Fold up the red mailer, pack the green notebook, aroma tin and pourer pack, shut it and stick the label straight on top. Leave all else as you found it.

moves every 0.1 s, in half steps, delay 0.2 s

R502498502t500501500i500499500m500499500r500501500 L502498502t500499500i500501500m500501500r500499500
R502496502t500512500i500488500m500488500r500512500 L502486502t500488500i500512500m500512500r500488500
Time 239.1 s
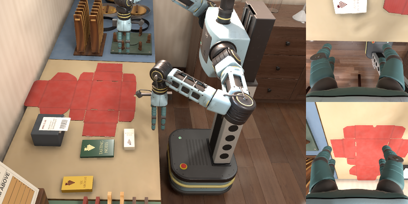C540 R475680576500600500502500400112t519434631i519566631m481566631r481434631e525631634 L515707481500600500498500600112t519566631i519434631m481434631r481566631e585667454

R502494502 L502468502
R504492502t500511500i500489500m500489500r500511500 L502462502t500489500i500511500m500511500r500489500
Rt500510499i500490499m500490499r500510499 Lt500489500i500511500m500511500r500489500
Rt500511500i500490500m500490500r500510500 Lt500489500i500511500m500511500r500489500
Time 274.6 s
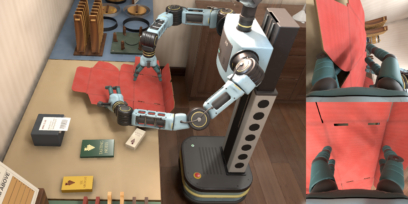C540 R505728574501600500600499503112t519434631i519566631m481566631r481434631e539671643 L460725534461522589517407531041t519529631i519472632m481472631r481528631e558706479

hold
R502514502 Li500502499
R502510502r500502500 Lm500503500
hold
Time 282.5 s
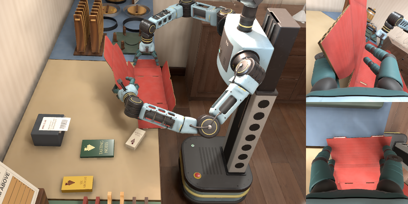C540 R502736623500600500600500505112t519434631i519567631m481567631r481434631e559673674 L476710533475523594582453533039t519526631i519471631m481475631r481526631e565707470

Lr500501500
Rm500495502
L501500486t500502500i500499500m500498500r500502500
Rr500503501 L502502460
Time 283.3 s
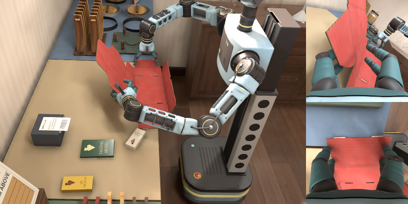C540 R503736623500600500600500505112t519434631i519566631m481566631r481434631e559673674 L476710526473523594580451535040t519528631i519472631m481472631r481528631e566706468

R501454488500518500500 L513512421486508505500
R502452464500548500500t500501500i500498500m500498500r500501500e481482485 L523522437464522512500e491460474
R505464442500574500500t500499500i500504499m500503499r500499500e469488471 L536536452443534520500
R505476430500592500500t499498499i500505498m500504498r500498499e462494464 L538544462429542525500
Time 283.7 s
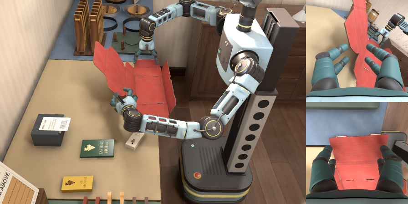C540 R502732623500600500600500500109t519436632i519561633m481562633r481436632e559672675 L477712513475526593581453535040t519529631i519472631m481472631r481528631e568705464

R505484424500598500500e462498462 L539552470423544525500
R503486424500600500500m500502499 L539556478421546525500
R505486422500598500500 L539558486421546525500
R505486420500598500500i500501500m500501500 L540560490423546527500
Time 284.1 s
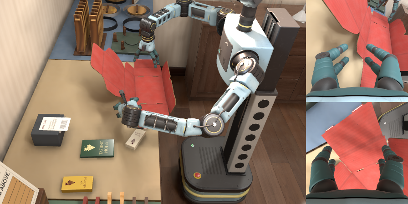C540 R503728612500600500588500453112t518434631i519565631m481565631r481434631e554671670 L483720507489557581593476529040t519529631i519472631m481472631r481528631e566697460

R506492412500592500500 L532550495435540523500
R506498402500586500500 L522532495
R507504388498576502500
R507512376498568502500e454508406
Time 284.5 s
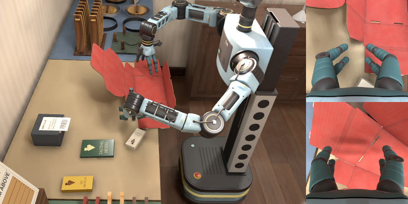C540 R503726596500600501547501412112t518434631i519566631m481566631r481434631e546672659 L489730504496585553600499510040t519529631i519472631m481472631r481528631e566694458

R507520380498556502500
R508532400498544500500
R507544430498530500500
R504554462498518500500
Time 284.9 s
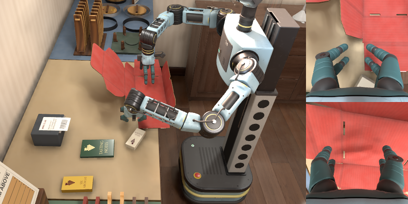C540 R504728579500600501518501402112t518434631i519566631m481566631r481434631e541673648 L490731504496586550600500508040t519529631i519472631m481472631r481528631e566694458

R503550484 L502498504
R502534496
hold
hold
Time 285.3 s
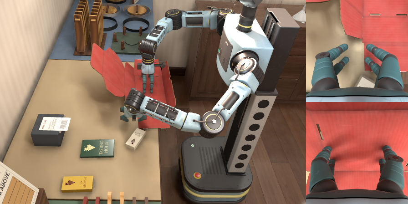C540 R505736572501600500508500400112t518434631i519566631m481566631r481434631e539677641 L490731504496586550600500508040t519529631i519472631m481472631r481528631e566694458

hold
Rr500501501
Rt501501501
hold
Rr500502501 L500500500498500500500
hold
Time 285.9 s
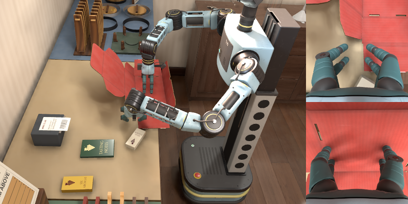C540 R505736572500600500508500400112t519433631i519566631m481566631r481433631e539677640 L490731504496586551600500508040t519529631i519472631m481472631r481528631e565694458

hold
Rt500502501i500499500
hold
Rr500502501
hold
R502512504500500500500
R504512506500504500500 L496500506500504500500
R508510508500506500500r500503500 L490500508500508500500
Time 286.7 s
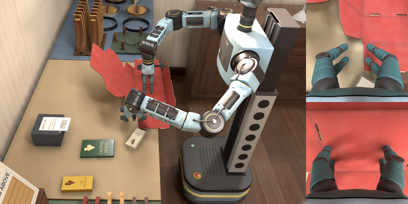C540 R505736572500600500507500400112t519434631i519566631m481566631r481433631e539677640 L490731504496587550600500508040t519529631i519472631m481472631r481528631e565694458

R510512510500510500500 L487500513500510500500
R512512509500510500500 L485498515500510500500
Rt501502500r500502501
Ri500498501m500498501r500501501
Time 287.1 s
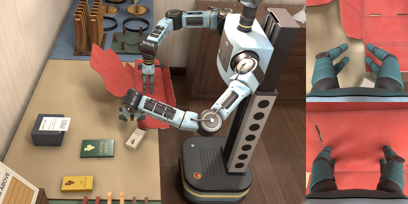C540 R505736572499600500504500400112t518434631i519567630m481568630r481435631e539677641 L488731505499586550600500503040t519529631i519472631m481472631r481528631e563693461

R506510506500504498500m500497502
Ri500497502
Ri500496502m500496502
Rt501502501m500495502r500500501
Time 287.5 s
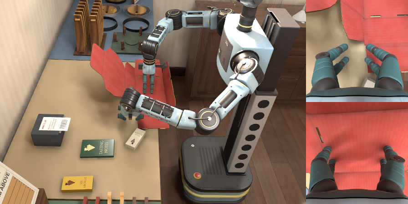C540 R506736573499600501502501400112t518434631i519568630m481569630r481435631e539677641 L487731506499586550600500502040t519529631i519472631m481472631r481528631e562693461

L500500510500498500500
Ri500496502m500495502 L503502524500492500500
Rt501502501i500496502m500494502 L502504540500490500500
Rr500500499 L502506550
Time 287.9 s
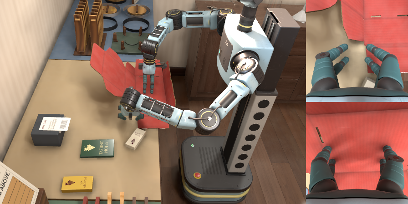C540 R506736573500600500502500400112t519434631i519567631m481568631r481434632e539677641 L487731507499586550600500503040t519529631i519472631m481472631r481528631e562693462

L518502547
Ri500496501 L552494538500498500500
L575484531
Ri500495501m500494502 L579478529
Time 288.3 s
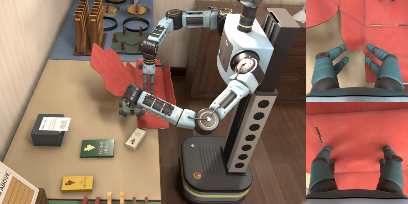C540 R506736573500600500502500400112t519434631i519567631m481567631r481434631e539677642 L488732513497586550600500506040t519529631i519472631m481472631r481528631e562695463

Rt500502501 L568476537
L552476548
Rr500501501 L539482558498500504500
L527490565493500512500
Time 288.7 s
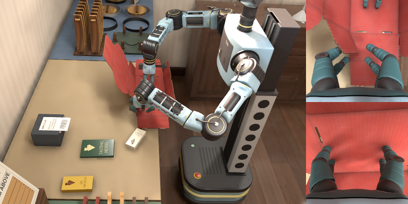C540 R506736572500600500502500400112t519433631i519566631m481566631r481433630e539677642 L500728518496587550600500507042t519529631i519471631m481472631r481528631e568696457

Rt499503501 L515500569485500523500t500498500i500504500m500504500r500497500
Rm500494501 L505508572477500529500t500494499i500510498m500510498r500491498
Rt499504501r500502501 L493516568471498533500t500487497i500520495m500520494r500480495
L483522565467496533500t500479493i500531488m500531487r500469488
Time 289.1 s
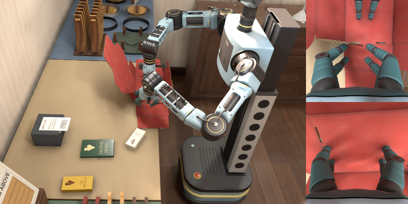C540 R506736573500600500501500400112t519433631i519565631m481566631r481433631e539677642 L504727528489589545599508507040t519528631i519472631m481473631r481527631e568697458

Ri500497502m500495502 L476520555469494531500t500480493i500528488m500528487r500472488
Rt500504502r500503501 L472514545473494529500t500505503i500490504m500490504r500510504
Ri500497502 L469508535481494523500t500510505i500483508m500486506r500514506
L469504523m500486506
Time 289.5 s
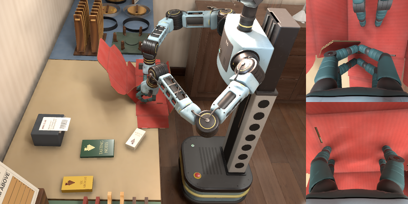C540 R506736573500600500501500400112t518434631i519566631m481565631r481433631e539677642 L501731537473592529596526506000t519509626i519498623m481495624r481506625e563699464

L473502515494498506500i500488505m500493503
Ri500497501 Lt500501501i500492503
Rm500496502 L510494490508502492500t500491500i500502501m500503500r500496500e505492486
Rt500503501r500503501 L544482462523504475500t500493500i500505500m500504500
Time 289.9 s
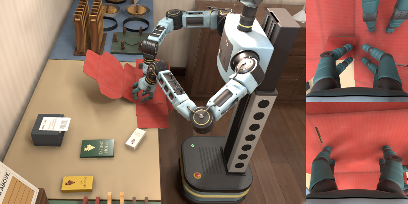C540 R506736573500600500501500400112t518434631i519566631m481566631r481434631e539677642 L496731541465591522594534506022t519519631i519481631m481481631r481519631e559699469

L571476429536506460500t500495500i500507499m500505500r500496500
L582480404542508452500t500497500i500506499m500504500r500496500
L583488392540506456500i500506499m500504500r500496500
L585496388531504467500i500504500m500504500
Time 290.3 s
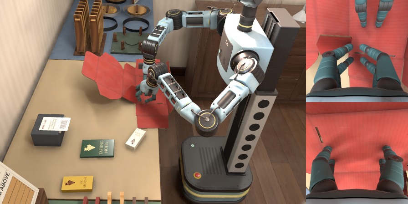C540 R506736573500600500501500400112t518434631i519566631m481566631r481434631e539677642 L504729532481591537598517508011t519513631i519485631m481485631r481515631e566697459

L592500394519504477500t500498499i500503499m500503499
Rt500502501m500496502r500503502 L602504410509502488500t500493497i500510496m500510496r500490496
L615508429t500498499i500503499m500503499r500497499
L628510450t500495498i500509497m500509497r500491497
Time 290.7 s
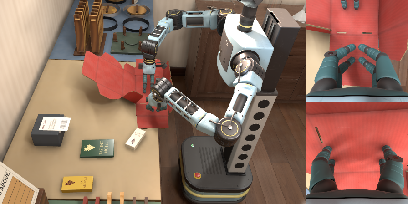C540 R506736573500600500501500400112t518434631i519566631m481566631r481434631e539677642 L517728518494587549600502507005t519510630i519489631m481488630r481512631e579693449

L629512472t500492497i500513494m500512495r500488495
L620512495t500501501i500499501m500499501r500501501
Rr500503501 L593512522t500504502i500495502m500496502r500504502
L558510550m500496502
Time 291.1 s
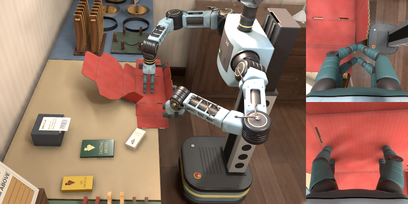C540 R506736573500600500501500400112t518434631i519566631m481566632r481434631e539677642 L536730510495587550600502507000t519506629i519495629m481494629r481506629e598675438

L510506558t500502501
L460498544
L423492523e445622524
Rm500497501 L402488510i500499501
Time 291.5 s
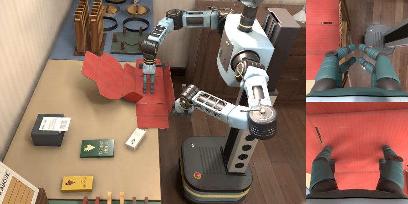C540 R506736573500600500501500400112t518434631i519566631m481566632r481434631e539677642 L544732516496587550600501507003t519510631i519491630m481490631r481510631e601667437

L404488506
L420488507i500498501
Rt501502500i500497500r500503500 L435488519
L442490537
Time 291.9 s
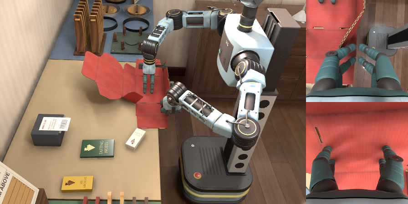C540 R506736573500600500501500400112t519434631i519566631m481566631r481434631e539677642 L528730518497586550600500507003t519510631i519490631m481490631r481510631e589688443

L446494556498500496500
Rm500497501 L455498568493500486500
Rt500502501 L469502573487500477500
Ri500498502 L485506575479502469500
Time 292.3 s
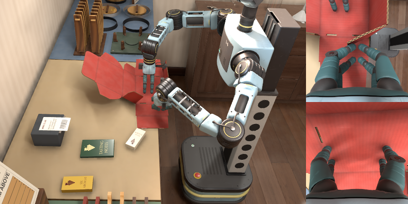C540 R506736573500600500501500400112t519434631i519566630m481566631r481434630e539677642 L520729523498587550600499507004t519510631i519490631m481490631r481510631e582694448

Rr500503502 L499510572474504465500
Rm500497501 L509516566470506463500
L518516557473506467500i500501500
Ri500497501 L526512549475506471500e447494562
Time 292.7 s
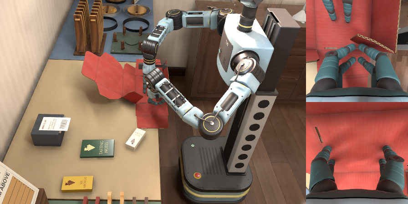C540 R506736573500600500501500400112t519434631i519566631m481566631r481434631e539677642 L518730534514590540598482506005t519510631i519489631m481490631r481510631e567699461

Rt499502501 L530506537481506479500e464488540
L531502527t500501500e479486517
L527500517e492490502
L518500509e498494498
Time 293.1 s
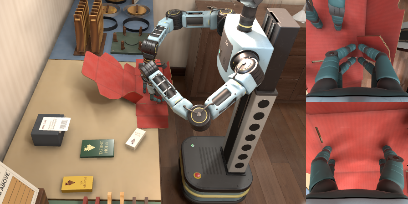C540 R506736573500600500501500400112t519434631i519566631m481566631r481434631e539677642 L522732541530591528594467506004t519510631i519490631m481490631r481510631e557699471

Rt500501501 L500496506498510510500t500514500i500488499m500488500r500512500
L478490505497530530500t500519500i500486500m500486501r500514501
R505494516500502500500t500512500i500487500m500487500r500513500 L460486508496550546500t500520499m500487500r500513500
R508460536500504500500m500488500r500512500 L452482508494562554500t500514499r500507500
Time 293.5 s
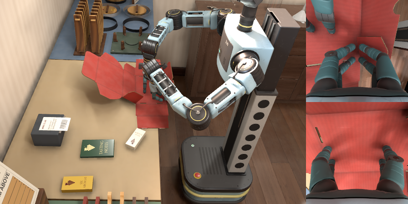C540 R506736573500600500501500400112t518434631i519566631m481566631r481434631e539677642 L523732543528593524596471501020t519519631i519483631m481483631r481517631e555697472

R507444570500522500500m500488500r500511500 L454484512494570552500t500508500
R505444606500550500500t500510499i500489499m500489499r500510499e532474587 L463486514496578544500
R498462630500576498500t500511500i500489500m500489500r500511500e544480598 L471490517493584532500t500500501
R490478641498590496500t500512500i500488500m500488500r500511500e552486598 L477496519493588520500t500497501
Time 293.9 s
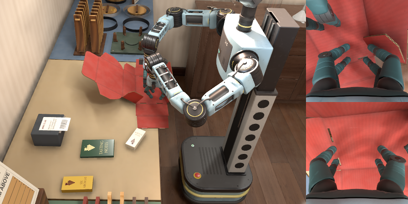C540 R507730581500600500491500400090t518447631i519553631m481553631r481447631e542675650 L515730544508598515594498466040t519532630i519476631m481476631r481524631e552693474

R482488635494596492500t500512500i500488500m500488500r500511500e554494586 L479498521491590514500t500495501
R473492621488596491500t500512500i500488500m500488500r500511500e551500572 L481500523490592510500t500495500
R467494608483596487500t500512500i500488500m500488500r500511500e547502558 L483500523490594510500t500495500
R462498596479596485500t500506500i500489500m500489500r500512500e540502546 L483500521490594510500t500495500
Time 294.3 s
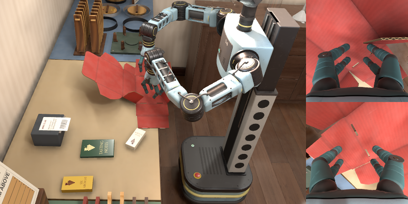C540 R504727603502600496443498418061t518462631i519539631m481540631r481459631e550673665 L511729547504600508566504425036t519529631i519476631m481476631r481524631e548689479

R460498590475596485500t500505500i500495500m500495500r500506500 L485504519490588508500
R458500588475596485500t500504500i500495500m500495500r500505500 L487512517492576508500
R449504568471582485500t500506499i500492499m500492499r500508499 L491526512494558506500
R433512533465560485500t500516496i500475493m500475493r500525493 L494542508496536504500
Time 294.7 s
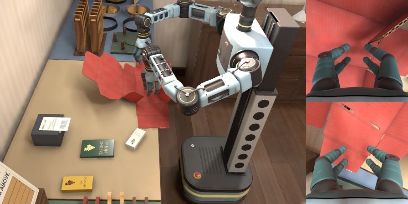C540 R498727616505598483412496453046t518469631i519531631m481531631r481468631e555673671 L509730550502600502528502404032t519524631i519476631m481476631r481524631e545687483

R420520501459540488500t501500500i500499500m500499500r500502500 L498544502498518502500
R411526482458530490500t500496501i500505501 L500532500
R425524477464522494500t500492502
R451516482476514497500m500507501
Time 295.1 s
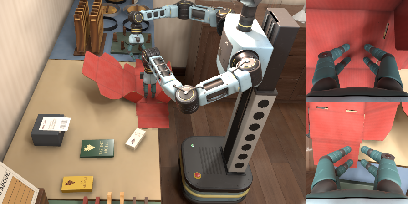C540 R485729621505591460401500487030t519475631i519521630m481522630r481478630e555677669 L507735552500600500507500400031t519524631i519476631m481476631r481524631e545688485

R478508489488506501500 Lt500501500
R492502494
hold
hold
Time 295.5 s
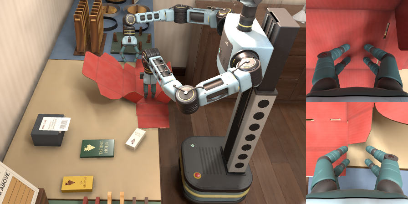C540 R479731619504587450400501494040t519472631i519528631m481528631r481472631e551680664 L507735552500600500507500400031t519524631i519476631m481476631r481524631e545688486

R493502478
R488504460
R490504446 Lm500500501
R502504446 Lt500500501r500500501
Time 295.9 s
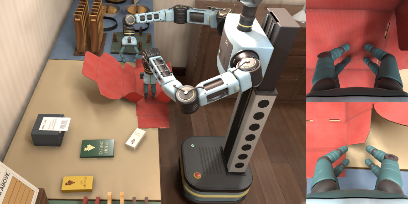C540 R478731617504586450400500493040t519472631i519528631m481528631r481472631e551680664 L507735552500600500507500400031t519524631i519476631m481476631r481524631e545688486

R538500460e519500523
R575496477e542496556
R589484482
R585472476 Li500499500
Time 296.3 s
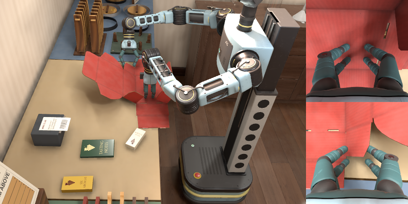C540 R480732610503587450400500494041t519472631i519529631m481528631r481472631e550680662 L507735552500600500507500400031t519524631i519476631m481476631r481524631e545688485

R566468463
R552470452500500500500i500498500
R537478440504498508500
R527488435509500520500t500501500m500499500r500502500
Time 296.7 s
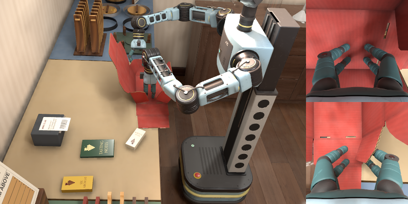C540 R493728606503587450400500494042t519472631i519530631m481528631r481472631e557679671 L507735552500600500507500400031t519524631i519476631m481476631r481524631e545688486

R517500429515500529500t500505499i500493498m500494499r500507498
R511510427522502535500t500511497i500484496m500485496r500516496 Lt499501500m500499500
R501520430526502537500t500511497i500484496m500484496r500516496 Lr500499500
R493526436528504537500t500510498i500486496m500485496r500514496
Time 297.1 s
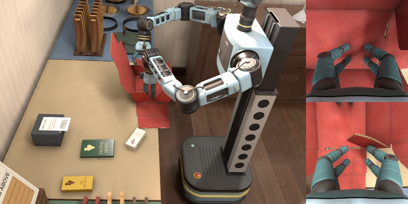C540 R497727595491590457401487494032t519476630i519524630m481524630r481478630e557678671 L507735552500600499507499400032t519524631i519476631m481477631r481524631e545688486

R488522446525506533500t500508499i500489497m500488497r500511497 Lm500499500
R484516457521506527500i500493499m500493499 Li500500501
R479508467513504519500t500495503i500509505m500509504r500490504
R479506477i500514506
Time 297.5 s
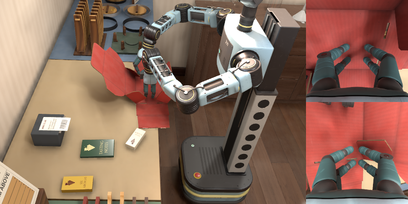C540 R495730587475592469404472494007t519486628i519510626m481509627r481491627e553679667 L507735552500600500507500400032t518524631i519475631m481476631r481524631e545688486

R483502487i500516506 Lt500501501
R496500498498500498500t500503501i500502503m500499502r500501502e496494496 Lr500499500
R521484531487498481500t500505500i500496501m500497501r500503501
R547472564474494463500t500505500i500493499 Li500501500
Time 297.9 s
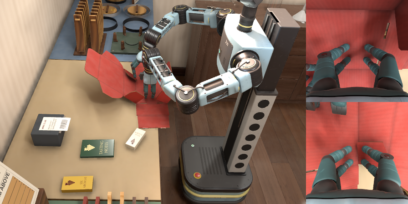C540 R492731583469591473406466494023t519481631i519521632m481518631r481482631e550679663 L507735552500600500507500400032t518524631i519476631m481476631r481524631e545688486

R566474593464492450500t500506500i500492499m500495500r500505500 Lt501501500
R577484611462492448500t500504499i500493497m500494498r500505498
R579494619468494457500t500511496i500482493m500483493r500517493
R581500619479496469500t500517491i500474486m500474486r500526486
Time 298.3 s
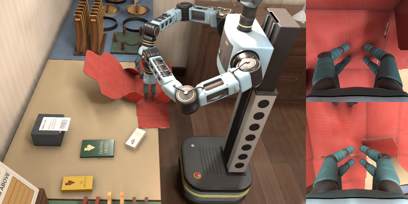C540 R501728596491591459401487494007t519489631i519512631m481512631r481488631e559678673 L507735552500600500507500400032t519524631i519476631m481476631r481524631e545688486

R591504608t500499501i500502502m500501502r500499502
R604508594t500499501i500502501m500501501r500498501
R619510573t500495502i500506502m500505502r500495502
R628512555t500497501i500504501r500497501
